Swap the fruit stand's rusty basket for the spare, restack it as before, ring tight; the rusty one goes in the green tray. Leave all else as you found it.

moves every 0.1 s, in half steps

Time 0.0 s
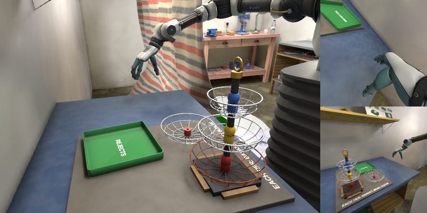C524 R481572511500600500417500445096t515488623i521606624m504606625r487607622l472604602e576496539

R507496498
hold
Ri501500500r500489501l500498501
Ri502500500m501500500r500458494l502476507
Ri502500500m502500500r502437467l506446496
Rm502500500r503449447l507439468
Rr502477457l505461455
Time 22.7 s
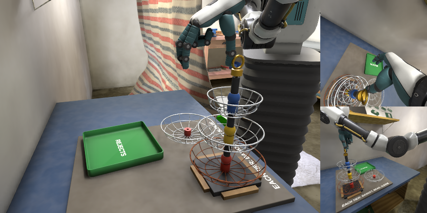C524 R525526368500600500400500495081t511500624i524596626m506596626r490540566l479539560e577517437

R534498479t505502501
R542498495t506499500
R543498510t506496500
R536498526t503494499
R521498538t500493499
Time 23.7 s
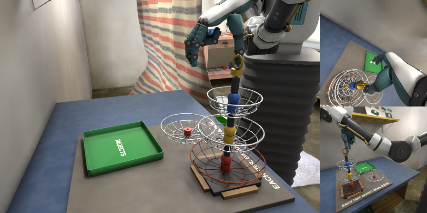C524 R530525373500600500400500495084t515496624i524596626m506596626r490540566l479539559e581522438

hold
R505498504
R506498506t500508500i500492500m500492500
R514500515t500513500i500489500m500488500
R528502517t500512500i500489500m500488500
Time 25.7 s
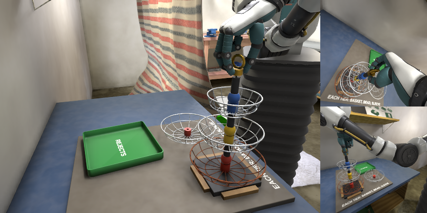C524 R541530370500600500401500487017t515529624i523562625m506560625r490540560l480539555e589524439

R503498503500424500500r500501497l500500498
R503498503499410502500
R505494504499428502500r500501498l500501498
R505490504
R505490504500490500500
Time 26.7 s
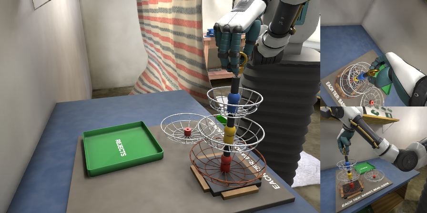C524 R541529370500600500421500439016t515529624i523561625m506559625r490543556l478541551e587531442

R505484504
R501470503500498500500
R487454500500490500500
R466452500498482499500
R440464497498474499500
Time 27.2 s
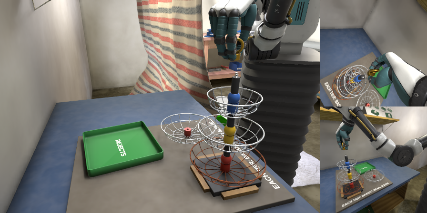C524 R537521370501600499426500433016t515529624i523561625m506559625r490543556l478542550e583527440

R423490498498472499500
R423528503498474499500
R434560510496474499500
R451580516496470499500
R460588521496464501500
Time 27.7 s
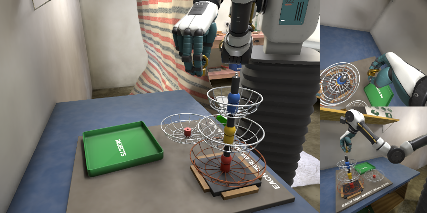C524 R520532371502600498445500417016t515529624i523561625m506559625r490543556l478542550e565531446

R467598523496462501500
R471606524496464499500
R473610525496466499500
R476612524498468499500
R477614524498466499500
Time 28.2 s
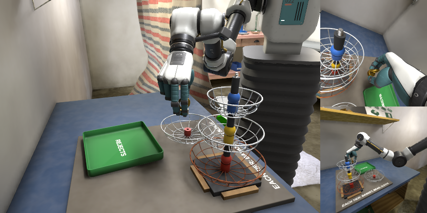C524 R512559376503600497472498404016t515529624i523561625m506559625r490543556l478542550e555545463

R481612521496466499500
R482612522496466499500
R486612518496468499500
R488612517496472499500
R492606512498476499500
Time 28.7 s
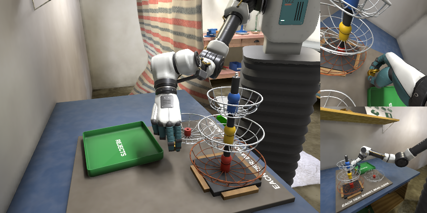C524 R508587379506600496499496400016t515529624i523561625m506559625r490543556l478542550e549550473

R496584511498480499500
R502556507498486499500
R504534508
R504518506t500510497i499493498m500495498
Rt500502500i500498500m500499500
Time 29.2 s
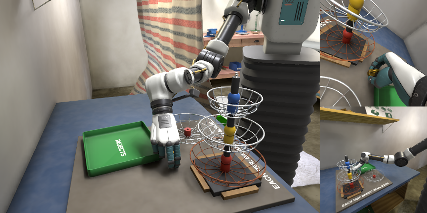C524 R507600380507600496508495400017t515528624i524561625m506559625r490543556l478542550e548549472

R505498504t500499500i500502500m500502500
Rt500497500i500504500m500504500
Rt500494500i500508500m500508500r500499501l500500501
Ri500507500m500509500r500498504l500499503
Rt501494500i500504500m500506500r500499503l501497504
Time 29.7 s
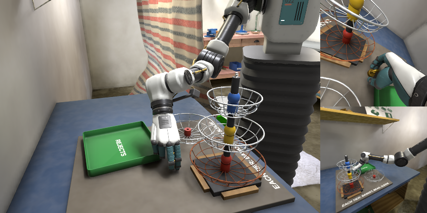C524 R507600380507600496508495400031t515524624i524570626m506569625r490542558l478541552e549549472

Rt501495500m500502500r500498506l500499504
Rr500499504l500499502
Rr500500504l500500502
Rt500498501r500500502
Rr500500502l501500502
Rt500499501r500500502
Rt500497501i500501500m500502500r500500502l501500502
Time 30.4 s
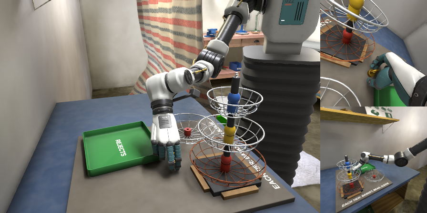C524 R507599380506600496508495400034t515521625i524570626m506570625r490541565l479539557e549549472

R503488505l500500502
R503476505t499497500r500499501
R503458503t499500500
R503442503t500502499i500502499m500501500
R503420503500508500500t500503500i500501500
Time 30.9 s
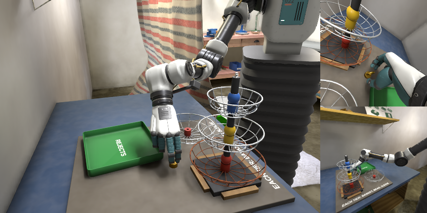C524 R507591380506600496507495400037t515520625i524572625m506572625r490540566l478539559e548549473

R503398503499522496500i500501500
R507388504498534493500t500501500
R509386505499538491500
R511390504501538492500
R515394500501534492500
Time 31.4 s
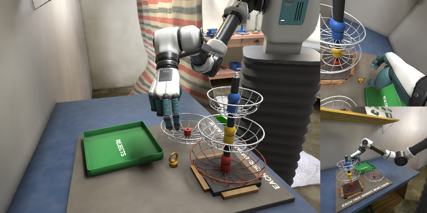C524 R508565380511599493479495402036t515521625i524572626m506572625r490540566l478539559e547548473

R523394501500530494500
R531390502500528494500
R546392502500530494500
R557398499500534494500
R573412494500534494500
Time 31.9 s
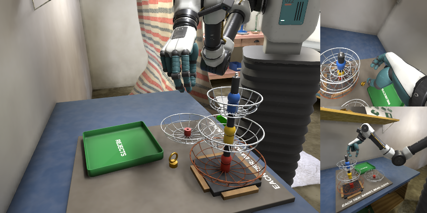C524 R518539379514598489453496412036t515521625i524572626m506572625r490540566l478539559e552544463

R585426490500532494500
R592456483500530494500
R589490478502530494500
R574528471502524494500
R557556468501514496500
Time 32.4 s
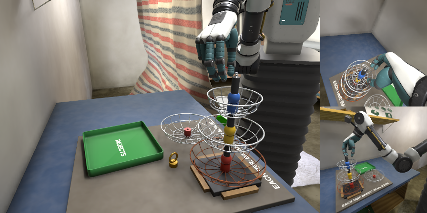C524 R538535373516598485433500426036t515521625i524572626m506572625r490540566l478539559e575542451

R535572476
R518574489t500503500i500497500m500498500
R507562498t500506500i500495500m500495500
R503544503i500495500m500495500
R503522503t500505500i500494500m500495500
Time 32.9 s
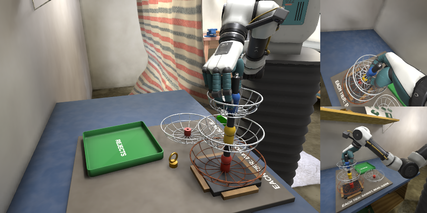C524 R541550371516598486432500426026t515526625i524567626m506568625r490540566l478539559e581548455

Rt500505500i500494500m500495500
R504500501t500505500i500494500m500495500
Rt500500499m500495500
Rt500499500i500499500m500495500
Rm500495500
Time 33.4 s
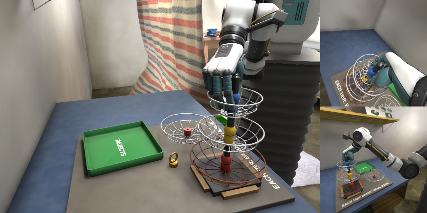C524 R541551370516598485432500426020t515527625i524563626m506560626r490540566l478539559e582549456

Rt501506499i499496499m500499499
Rt501513497i499493498m500497498r500500498l501500498
Rr500500497
Rt501513497i499493498m500496498r500500497l501500497
Ri498492498m500495498r500500497
Rr500500497l500500498
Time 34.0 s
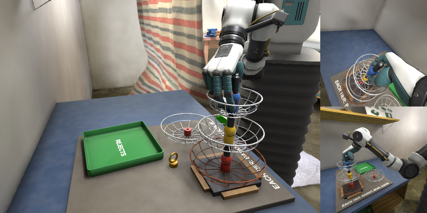C524 R541551371516598485432500426017t515530624i524562626m506560625r490540563l479539556e582549456

Rt502513496i498492497r500500497l500500498
R503492503499500502500r500500497l500501498
R504478501503500505500t502514496r500500497l500501498
R504456501504500506500l500501498
R504434501i499491498r500501498l500501498
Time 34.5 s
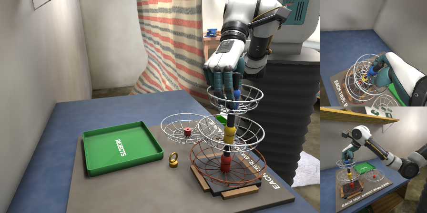C524 R541547370514598487432500426016t515530624i524562626m506560625r490540559l479541553e582547454

R503418503t502515495i499491497m499494497
R503408503t502517495i498490497m499493497l500501499
R503406503r499501499
R503418503
R501432504500502500500r500501499
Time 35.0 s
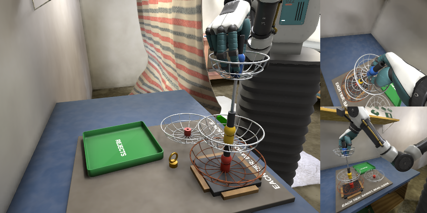C524 R541527371514598487432500426016t514530624i524562626m506560625r490541557l478542551e580536445

R493440510500508500500
R475446517500518500500
R449462534499526502500t503516495r499502499
R426486548499530502500
R410508557500532500500
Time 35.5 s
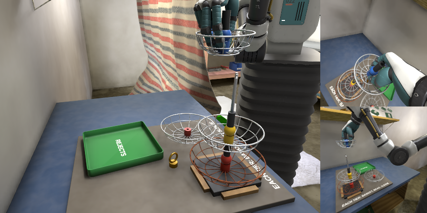C524 R531517376511598485422499438016t514530624i524562626m505560625r490543556l478542551e573530444

R409526561500530500500
R419542568502526501500
R434552575502522501500
R448560582500524500500
R455564586499528502500
